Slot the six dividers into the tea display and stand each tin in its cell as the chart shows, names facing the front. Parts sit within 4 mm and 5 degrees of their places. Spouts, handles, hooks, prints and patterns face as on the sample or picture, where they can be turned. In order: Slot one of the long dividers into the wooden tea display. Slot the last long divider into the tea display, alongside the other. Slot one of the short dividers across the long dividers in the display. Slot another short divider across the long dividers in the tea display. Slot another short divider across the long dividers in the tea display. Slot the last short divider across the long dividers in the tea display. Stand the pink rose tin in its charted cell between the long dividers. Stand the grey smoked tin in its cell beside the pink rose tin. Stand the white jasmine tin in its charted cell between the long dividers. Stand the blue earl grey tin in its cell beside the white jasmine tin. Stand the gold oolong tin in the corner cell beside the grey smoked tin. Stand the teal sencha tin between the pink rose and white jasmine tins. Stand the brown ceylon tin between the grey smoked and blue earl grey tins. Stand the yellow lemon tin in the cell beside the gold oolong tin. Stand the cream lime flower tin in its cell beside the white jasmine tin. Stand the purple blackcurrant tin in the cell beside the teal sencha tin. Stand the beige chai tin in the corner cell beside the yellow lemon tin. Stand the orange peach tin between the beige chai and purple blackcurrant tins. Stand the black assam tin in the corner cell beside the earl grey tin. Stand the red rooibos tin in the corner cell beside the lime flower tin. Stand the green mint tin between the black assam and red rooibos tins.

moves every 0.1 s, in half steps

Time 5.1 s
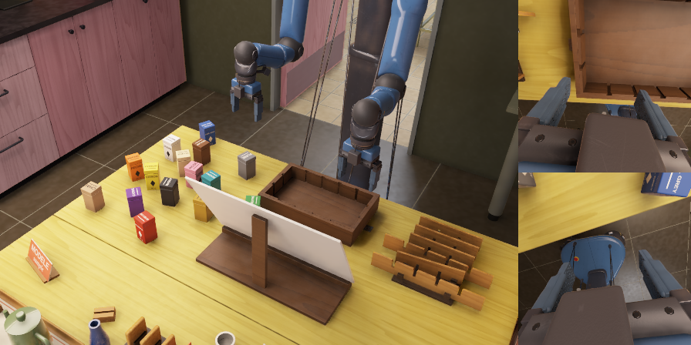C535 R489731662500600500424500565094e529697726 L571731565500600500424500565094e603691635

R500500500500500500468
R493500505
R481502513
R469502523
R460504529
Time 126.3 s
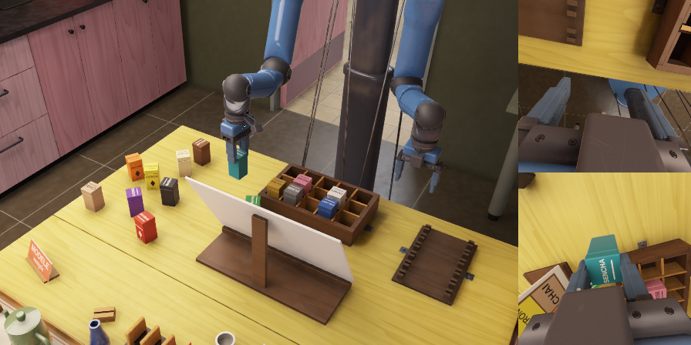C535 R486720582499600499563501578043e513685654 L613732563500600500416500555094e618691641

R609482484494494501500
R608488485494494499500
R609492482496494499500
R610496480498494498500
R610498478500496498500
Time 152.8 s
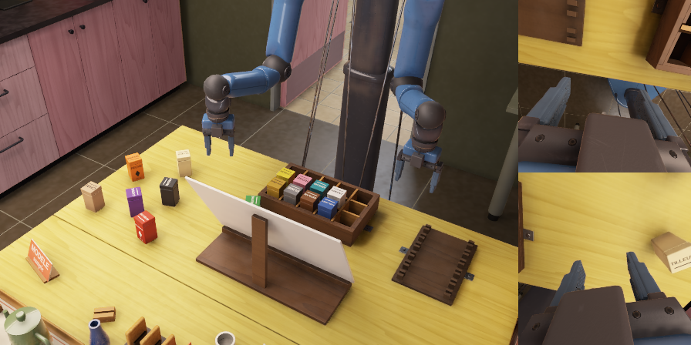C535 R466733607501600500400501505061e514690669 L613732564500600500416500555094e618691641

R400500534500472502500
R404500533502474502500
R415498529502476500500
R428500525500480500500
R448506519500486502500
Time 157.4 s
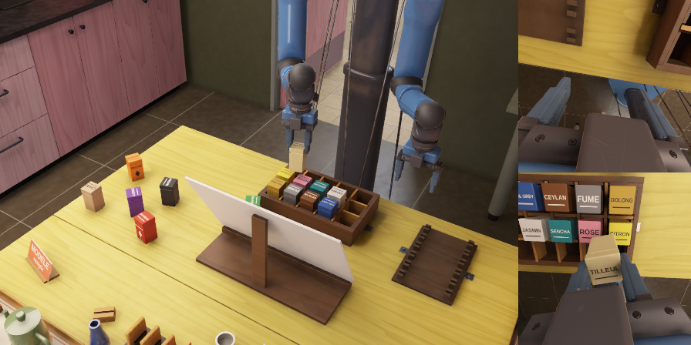C535 R532718587500600491407503537043e527690667 L613732564500600500416500555094e618691641

R607500463505518497500
R605500462507518497500
R603500462507516497500
R590500466506514499500
R575500471508512499500
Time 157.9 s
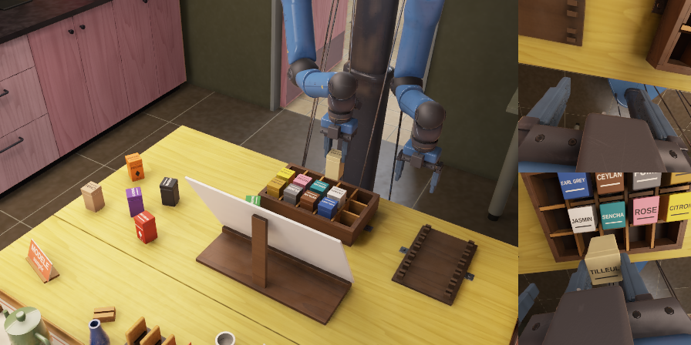C535 R558718577500600498414501551043e536686653 L613732563500600500416500555094e618691641

R555504478506510499500
R537506487502506500500
R520506493
hold
hold
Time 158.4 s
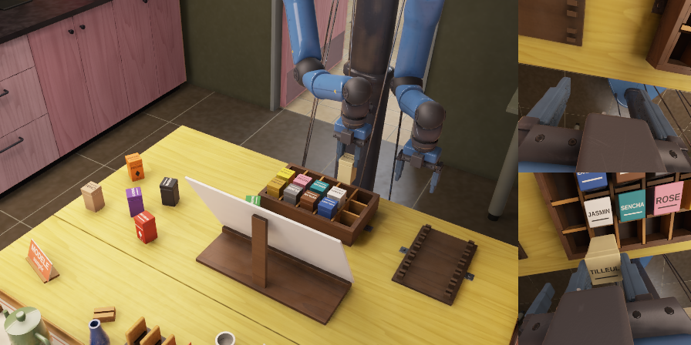C535 R565720575500600500416500554043e540683647 L613732564500600500416500555094e618691641

hold
R500518500
R500542500500502500500
R500560500
R500568500500500500500
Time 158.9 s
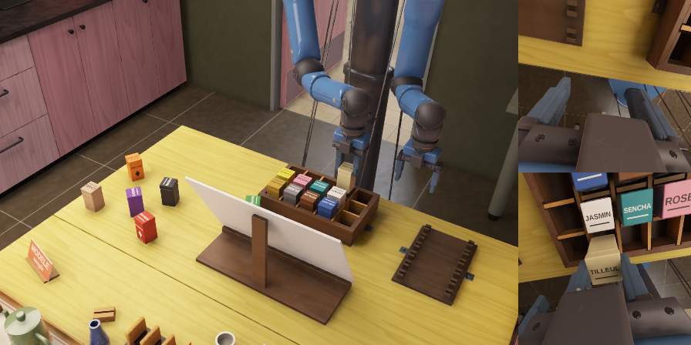C535 R565730574500600500416500555043e539683649 L613732563500600500416500555094e618691641

R500564502
R500556502
R500542500
R500528500500500500510
R500514500500500500504
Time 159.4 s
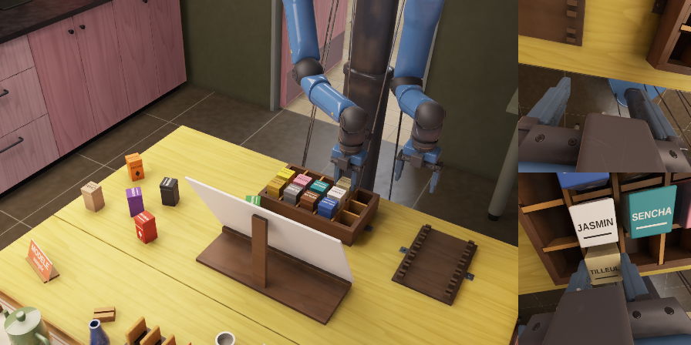C535 R565742575500600500416500555043e539684650 L613732564500600500416500555094e618691641

R500504500
R500504500
hold
hold
hold
hold
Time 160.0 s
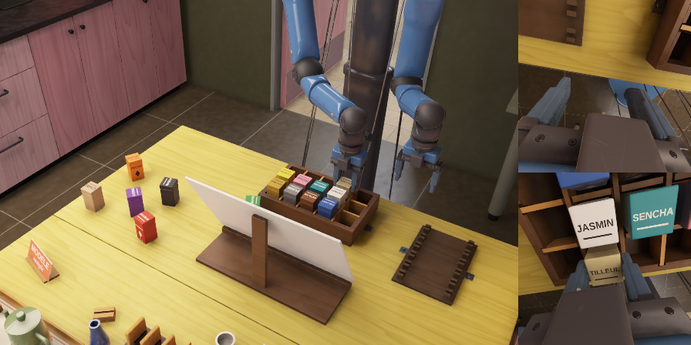C535 R565742574500600500416500555047e539684650 L613732564500600500416500555094e618691641

hold
hold
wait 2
R500498502
hold
hold
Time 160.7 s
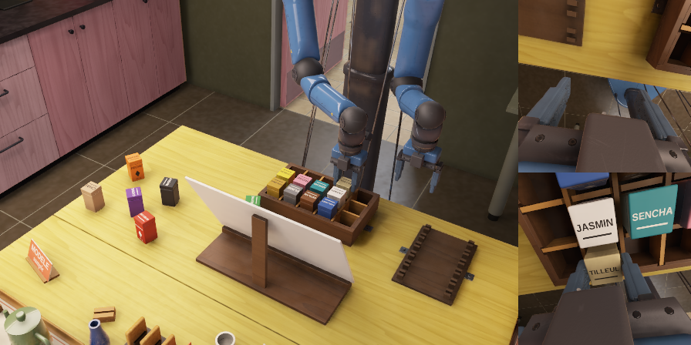C535 R565742575500600500416500555047e539684650 L613732564500600500416500555094e618691641

R500488500
R500476500
R500466500
R500460500500500500515
R500462500
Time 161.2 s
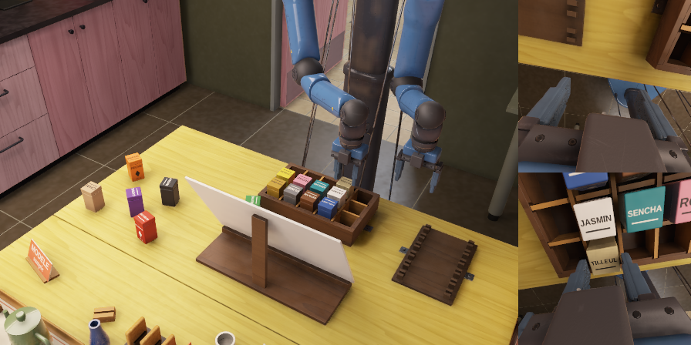C535 R565735575500600500416500555047e539684650 L613732564500600500416500555094e618691641

R500472500
R500484500
hold
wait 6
R500500500
R500500498
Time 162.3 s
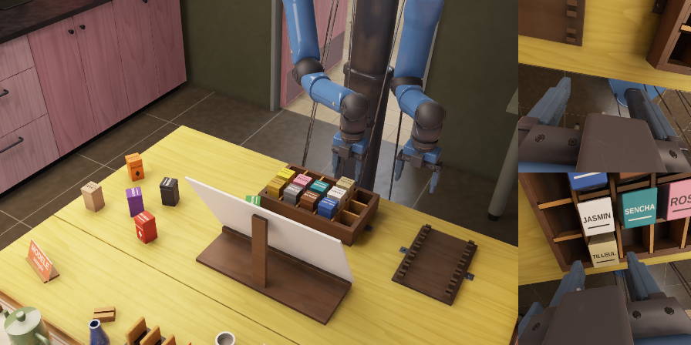C535 R565732575500600500416500555062e539684650 L613732564500600500416500555094e618691641

hold
R500500500
hold
B500500501
B501496508
B503488521
